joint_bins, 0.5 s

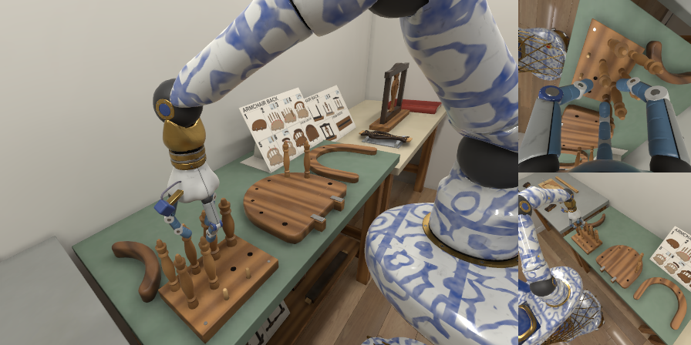R joints -60 36 -31 90 21 57 28, 468 316 199, 5 3 -100, 99 -9 5, 40, tips 0 -28 147, 24 14 146, -24 14 147. Torso joints 568. Base. Camera 85 533 537, 61 -64 -47, -75 -65 -9

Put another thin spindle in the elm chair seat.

136 149 136 122 133 123 126 27 128 139 128 120 123 127 137 123 128 128 128 128 128
